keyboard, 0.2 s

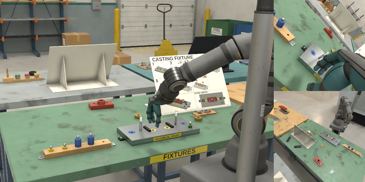R 73 448 1158, 0 100 4, -40 -3 91, 28, tips 13 19 105, 20 59 106, 6 60 105. Base. Camera 578, 1 28 96, 100 -2 0

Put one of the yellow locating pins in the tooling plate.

> a29 r8 s37 q10 x1
